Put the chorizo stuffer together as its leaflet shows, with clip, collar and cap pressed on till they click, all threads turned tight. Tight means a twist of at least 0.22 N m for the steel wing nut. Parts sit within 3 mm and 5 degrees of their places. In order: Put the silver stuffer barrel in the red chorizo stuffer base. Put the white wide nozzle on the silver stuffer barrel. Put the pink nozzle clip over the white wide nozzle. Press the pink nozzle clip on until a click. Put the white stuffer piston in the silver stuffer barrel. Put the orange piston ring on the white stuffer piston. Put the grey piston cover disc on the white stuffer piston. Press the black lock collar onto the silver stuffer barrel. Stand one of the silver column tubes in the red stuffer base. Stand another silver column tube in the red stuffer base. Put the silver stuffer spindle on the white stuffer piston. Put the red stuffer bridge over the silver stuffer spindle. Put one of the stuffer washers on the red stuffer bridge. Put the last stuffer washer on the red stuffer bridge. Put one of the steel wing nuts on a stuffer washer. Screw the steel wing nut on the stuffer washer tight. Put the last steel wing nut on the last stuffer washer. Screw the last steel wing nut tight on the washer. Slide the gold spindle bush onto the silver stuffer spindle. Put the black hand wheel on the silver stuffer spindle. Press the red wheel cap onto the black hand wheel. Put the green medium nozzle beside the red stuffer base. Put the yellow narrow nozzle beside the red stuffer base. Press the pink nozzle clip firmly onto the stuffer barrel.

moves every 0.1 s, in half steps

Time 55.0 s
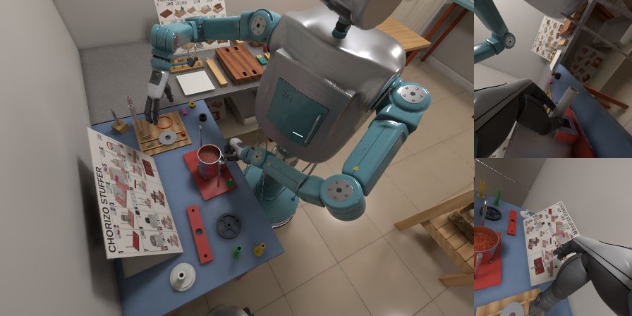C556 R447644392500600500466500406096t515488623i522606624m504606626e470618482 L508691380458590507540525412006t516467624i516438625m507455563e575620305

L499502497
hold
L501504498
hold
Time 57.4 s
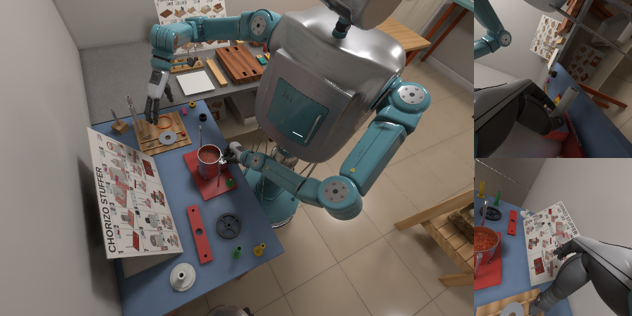C556 R447644392500600500466500406096t515488623i522606624m504606626e470618482 L508697380458590507540526412006t516467624i516438625m507455563e576624307

L501506498
L501508498
L500508500
hold
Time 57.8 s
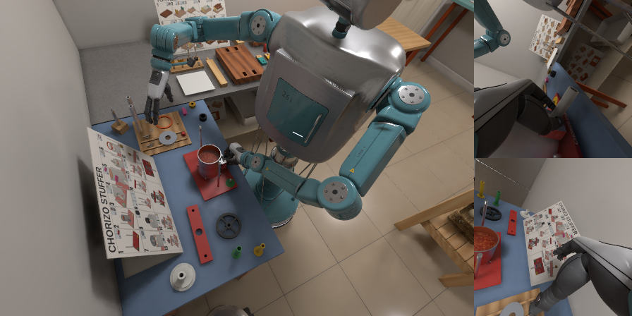C556 R447644392500600500466500406096t515488623i522606624m504606626e470618482 L508699380458590507540525412006t516467624i516438625m507455563e576625307

L499502502
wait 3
Ri499500500m500497500
Ri497500500m500478496
Ri495500500m501451481
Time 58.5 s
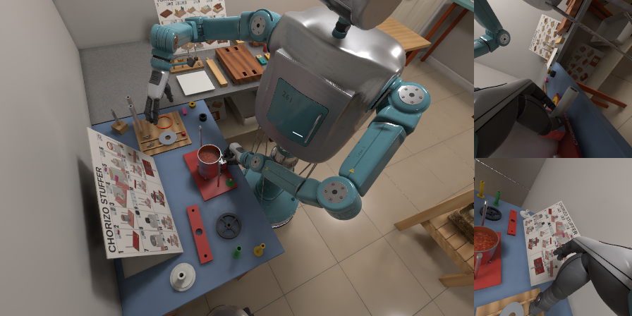C556 R447644392500600500466500406096t515488623i520606624m504598625e470618482 L508699380458590507540525412006t516467624i516438625m507455563e576625307

Ri495500500m502446457
Rm502466457
Rm501487474
hold
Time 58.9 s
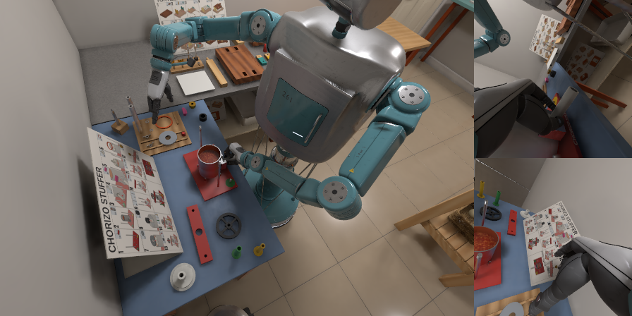C556 R447644392500600500466500406072t515488623i515604624m506545580e470618482 L508699380458590507540525412006t516467624i516438625m507455563e576625307

Rm500499495
hold
hold
hold
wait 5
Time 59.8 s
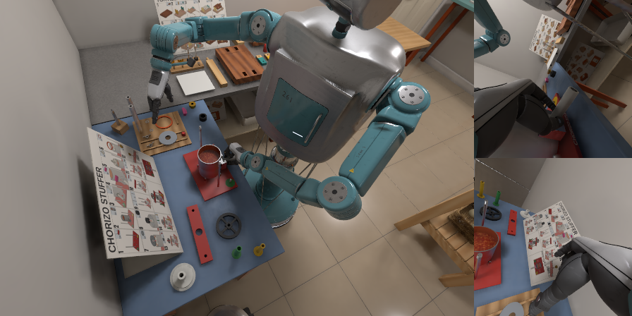C556 R447644392500600500466500406071t515488623i515604624m506544575e470618482 L508699380458590507540525412006t516467624i516438625m507455563e576625307

R498520523499492493500t500507502i500497501 Lt500480493i503521492
R497540549499484488500t500513501i500491501 Lt500492498i501508498
R493558572497478483500t500516501i500487501e531468561 Lt500501500i500499500
R493568581496474480500t500512500e537490553 Lt500501500
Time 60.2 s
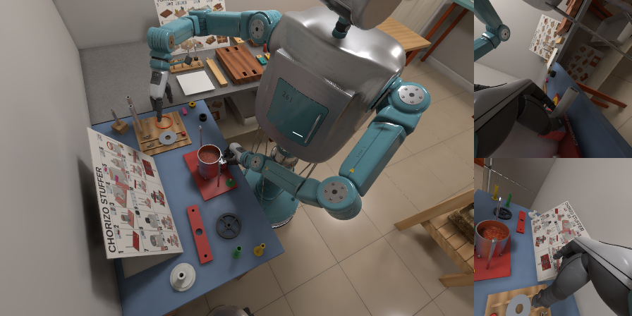C556 R447651401507600499476501403054t515500625i515594627m506544575e475614490 L508699380458590507540526412008t516469624i515437625m507455563e576625307

R492574584497472479500t500509500i500495498e536522532 Lt500501500i500498500
R493576587498470477500i500494499e530536516 Lt500502500i500498500
R492576589499470478500t500506500i500498500m500500499 Lt500506500i500495500m500500501
R494576590502470477500t501517499i501487500m500500497 L501496498t500508500i500493500m500502504
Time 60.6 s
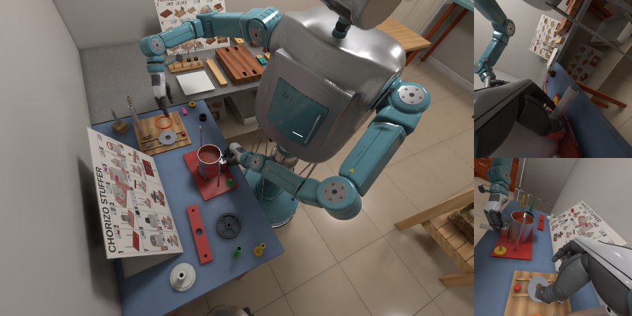C556 R446666419523597499496500400041t515509625i515586626m506544575e481619495 L508699380458590507540526412012t515472624i515434625m506455563e576625307

R494576588504470478500t500501500i500497500m501500500 L511480496t500506500i500495500m500501506
R493578585504470478500t500508499i500488499m500500498 L520462490500498500500m500500506
R493578587506470478500t499492500i499505500m500500501 L533450462500486496500m500500506
R493576585506470478500t500493500m500500501 L542448434502474492500m500501505
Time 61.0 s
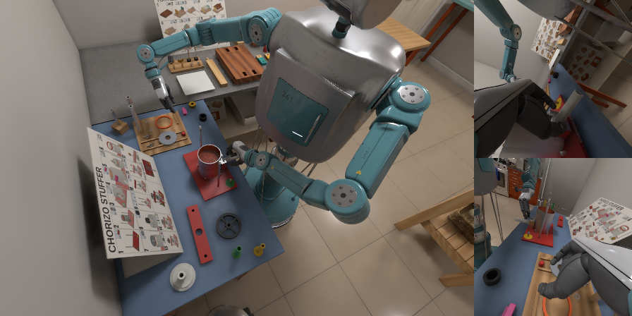C556 R444682438538592506517500401029t515517624i515577625m506544573e480625490 L512692377459591505544525414020t515477624i515429625m507456570e580621302

R496568575507472481500 L546450416503466488500
R500558562506476483500t500497500 L548454407503462488500m500500502
R503544541505484489500 L548456406503462488500
R508530521504492495500 L548456406501462487500
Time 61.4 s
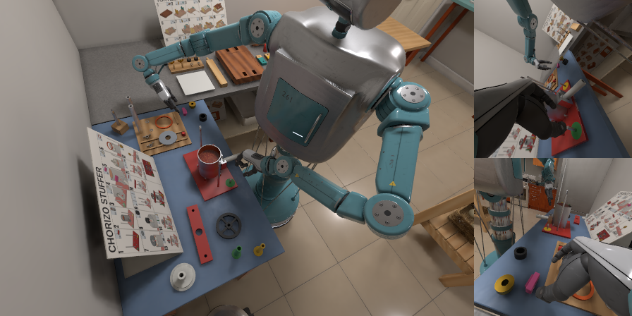C556 R445694451547587514532498405040t515509624i515584626m506544574e475630479 L522682358466594497567522429020t515478624i515429625m507457574e599615291

R507518508 L548456407501462487500e582450470
R505512503 L548456407503462488500e583446477
R502506501 L547456405503462488500e586448485
L547454405505462489500e587446492
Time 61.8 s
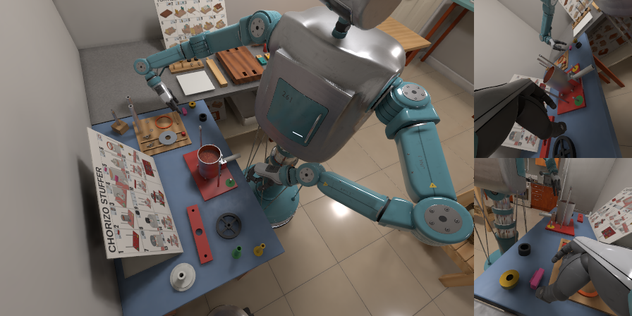C556 R446697452547587516533499406040t515509624i515584626m506544574e476631478 L533673338475597491585517451020t515478624i515429625m507457574e617604287

L547456405505462489500e584446499
R500500500 L547456405505462489500e583450506
L547456403507462490500e582456514
L549454404509460491500e581462520
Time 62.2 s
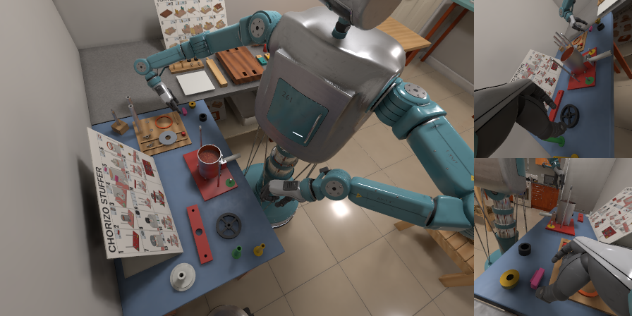C556 R446697452547587516533500406040t515509624i515584626m506544574e476632478 L543664317485598490596512477020t515478624i515429625m507457574e635594288

L549454404509460491500
L547456403509462491500
L547456403509462491500
L547456403509462491500
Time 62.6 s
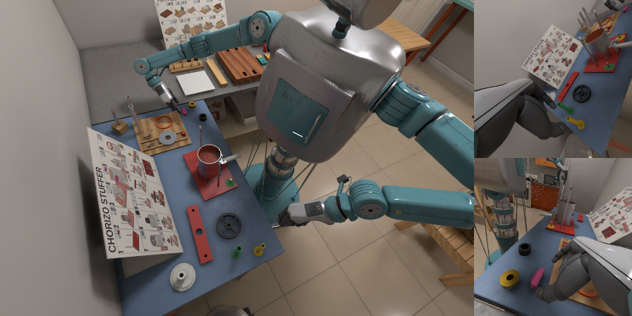C556 R446697452547587516533500406040t515509624i515584626m506544574e476631478 L552655300492599493600508502020t515478624i515429625m507457574e651590293

L547456405508462493500
L544458410508464493500
L536468428507472494500
L525478452504480495500
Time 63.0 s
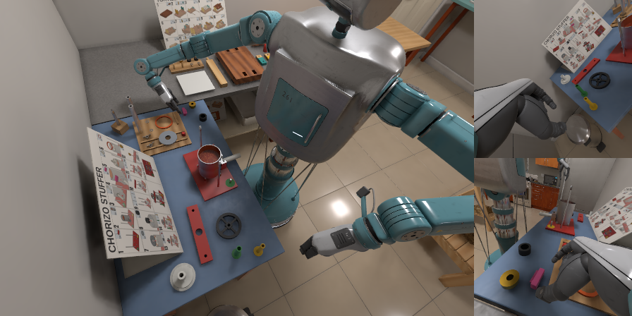C556 R446697452547587516533500406040t515509624i515584626m506544574e476631478 L563646279499600499595501530020t515478624i515429625m507457574e658590297

L512488475
hold
L501500498500500500500
hold
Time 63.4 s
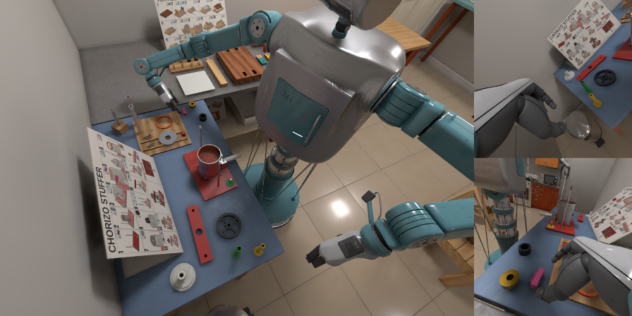C556 R446697452547587516533500406040t515509624i515584626m506544574e476631478 L564644276500600500594500534020t515478624i515429625m507457574e658590297

hold
R511520505
R521540507500498500500
R523542507
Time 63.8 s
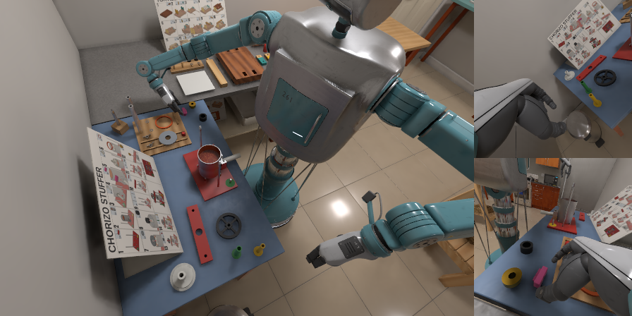C556 R448701453547587517534500406040t515509624i515584626m506544574e477633478 L564644276500600500594500534020t515478624i515429625m507457574e658590298

R517530506
R511520505
R505514503
hold
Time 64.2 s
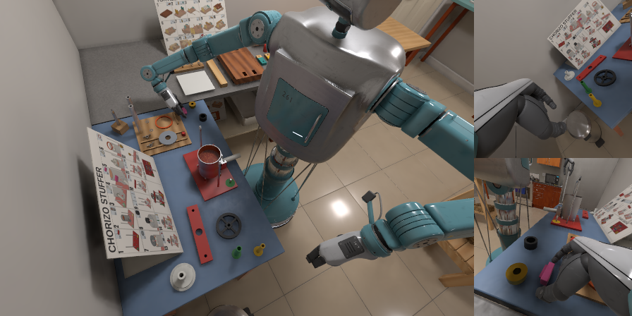C556 R451706454547587517534500406040t515509624i515584626m506544574e478635478 L564644276500600500594500534020t515478624i515429625m507457574e658590298

hold
hold
Rt500506500i500495500
Rt500512500i500490500
Rt499512500i500489500
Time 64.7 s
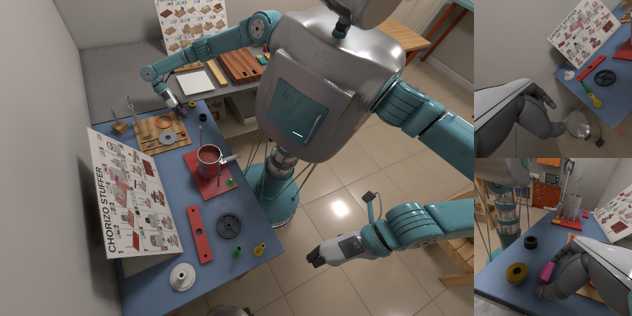C556 R451706454547587517534500406033t516514624i515580626m506544574e478635478 L564644276500600500594500534020t515478624i515429625m507457574e658590298

Rt499510500i500488500
Rt499509500i500487500
Rt500504499i501492498
Rt501518495i503480494m500500497
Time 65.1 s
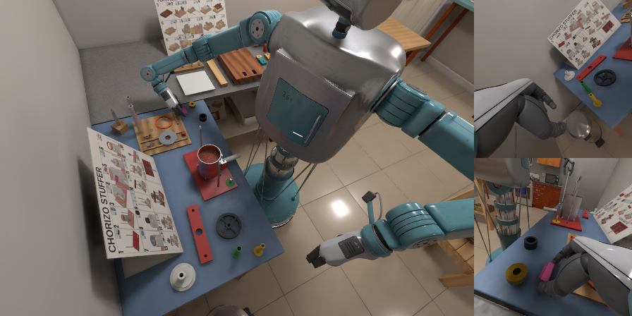C556 R451706454547587517534500406025t515519625i515574627m506544574e478635478 L565644276500600500594500534020t515478624i515429625m507457574e658590298

Rt503532489i505468488
R500490500t503536488i505467487m500500497
R500470500t502534490i503468489m500500497
R500442500t503526493i498474492m500500497
